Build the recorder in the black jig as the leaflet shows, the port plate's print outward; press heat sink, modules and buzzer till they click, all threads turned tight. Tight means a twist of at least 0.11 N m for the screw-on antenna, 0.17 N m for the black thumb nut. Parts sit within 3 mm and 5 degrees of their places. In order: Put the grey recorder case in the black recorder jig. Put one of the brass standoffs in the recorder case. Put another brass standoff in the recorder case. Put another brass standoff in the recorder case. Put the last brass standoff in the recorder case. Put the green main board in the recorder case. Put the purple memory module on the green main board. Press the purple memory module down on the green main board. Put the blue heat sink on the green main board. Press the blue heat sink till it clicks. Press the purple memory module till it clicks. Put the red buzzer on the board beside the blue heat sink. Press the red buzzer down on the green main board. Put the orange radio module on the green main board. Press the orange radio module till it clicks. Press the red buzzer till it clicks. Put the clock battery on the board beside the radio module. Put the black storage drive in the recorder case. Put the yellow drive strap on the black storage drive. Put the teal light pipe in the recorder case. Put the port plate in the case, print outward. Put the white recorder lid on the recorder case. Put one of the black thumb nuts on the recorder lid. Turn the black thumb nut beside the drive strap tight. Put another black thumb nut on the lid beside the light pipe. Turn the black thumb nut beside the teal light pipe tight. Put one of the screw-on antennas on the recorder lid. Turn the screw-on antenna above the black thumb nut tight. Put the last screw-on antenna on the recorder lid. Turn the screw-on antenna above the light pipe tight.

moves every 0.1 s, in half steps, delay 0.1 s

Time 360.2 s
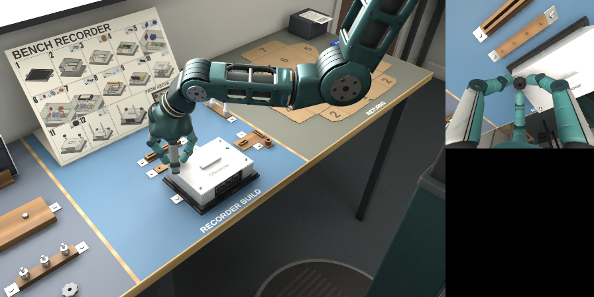C540 R472653419500600500594500465028t500478652i519511652m480511652e554589409

Ri496497500m504498500
Rt500505500i495497500m504498500
Rt500499500i499500500m504498500
Rt500502499i498499499m501499499
Rt500506497i492495495m507496496
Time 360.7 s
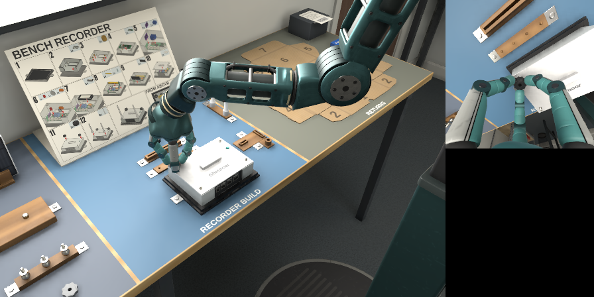C540 R472652420500600500594500465021t500481653i516509653m484509653e554589409

Rt500511495i486492492m511493493
R500500500500510500500t500509496i488493494m510494495
R502500500500546500500
R502500500500582500500
R500500500500606500500t500509496i488493494
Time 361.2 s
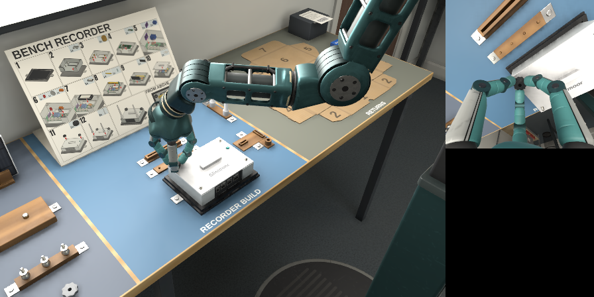C540 R472653420501600500589499454018t500483652i515509652m485508652e554589409

R500500500502614500500t500510495i487492493m511493494
R500500500502618500500t500511495i485491492m513492493
R500500500500618500500t500512495i485491492
R500500500500618500500i485491492
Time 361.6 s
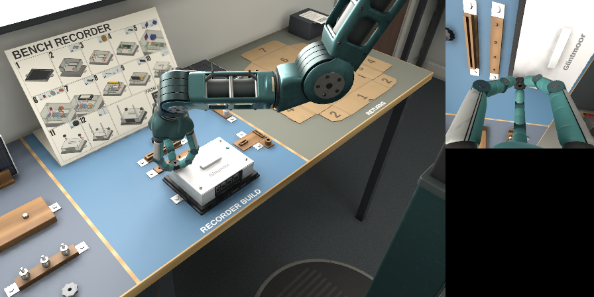C540 R472653420500600500531500405017t500483652i515509652m486508652e543586406

R500500498500618500500i485491492
R500500498500618498500
R500500498500618498500
R502500498500618498500
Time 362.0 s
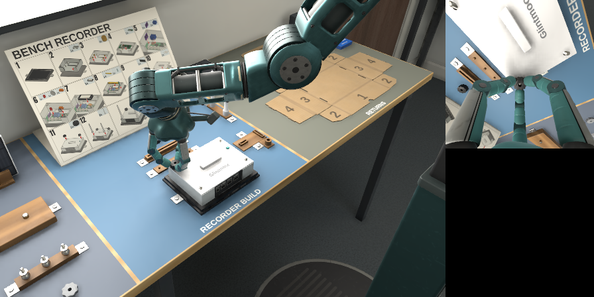C540 R472653420499600500450500413017t500483652i515509652m486508652e527577406

R502500498500618500500
R502500498500618500500
R502500498500616500500
R500500498498616500500
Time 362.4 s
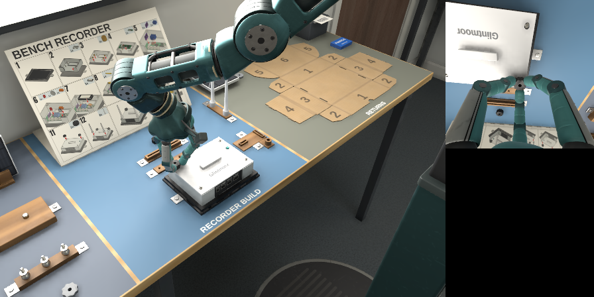C540 R472653420500600500402500478017t500483652i515509652m485508652e515567412

R500500498498618500500
R500500498500618500500
R500500498500618500500
R500500498500616502500
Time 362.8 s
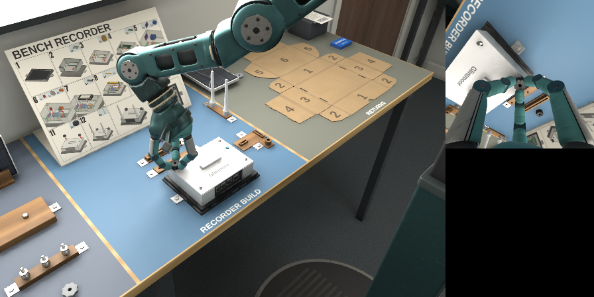C540 R472653420500600501418500557017t500483652i515509652m485508652e517568418

R500502500500618502500
R500502500500618502500
R500500500500618500500
R500502500500618500500
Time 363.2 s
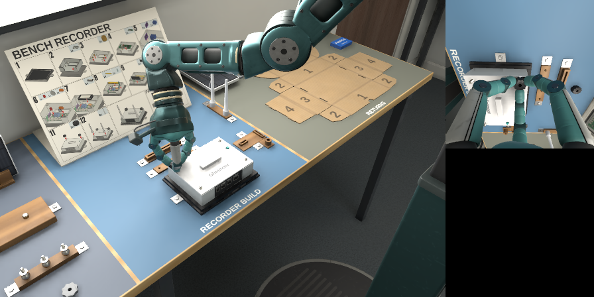C540 R472653420500600501486499599017t500483652i515509652m485508652e531579420

R500502500500618502500
R502500500500616502500
R502502500500616502500
R500502498500612500500
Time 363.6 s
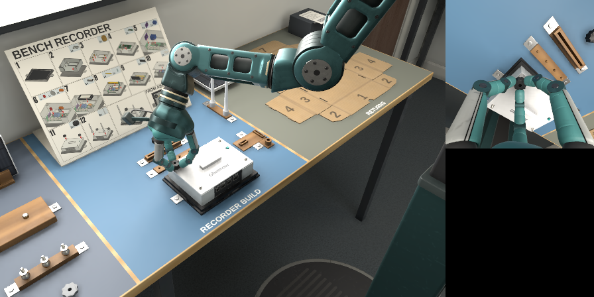C540 R472653420500600500564500577017t500483652i515509652m486508652e547586416

R500502498500606500500
R500500498500578502500
R500500500502538502500
R500500500502510500500t500510495i487491493m511494494
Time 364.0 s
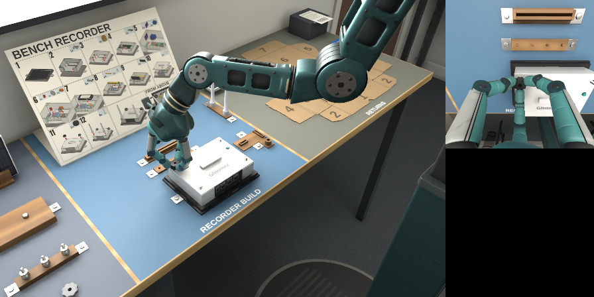C540 R472653420500600499599500517017t500483652i515509652m486508652e555589411

Rt500508496i490492494m509495495
Ri490493495m509495496
Rt500504499i495496498m504498498
Rt500501500i499500500m501500500
Rt500499500i501500500m499500500
Rt500499500i501501500m499501500
Rt500498499i502501499m498501499
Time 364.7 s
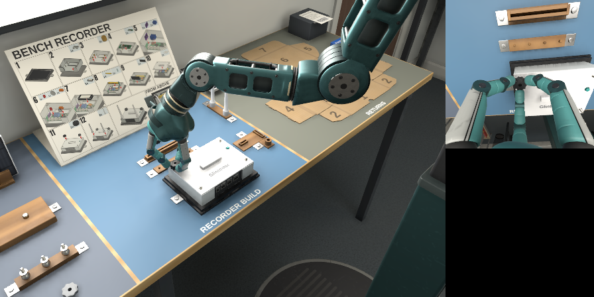C540 R472653420500600500599500513022t500481653i517510653m484509652e555589411

Rt500497499i503501499m497502499
hold
Rt500498500i502501500m498501500
R500500500500476500500m499501501
R502500500500436498500
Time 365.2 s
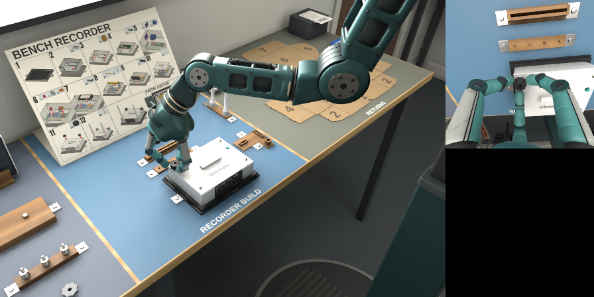C540 R472653420500600500599500514027t500478652i520511652m481511652e555589411

R500500500500406498500
R500500500498390500500
R498500502498384500500
R498500502498384500500
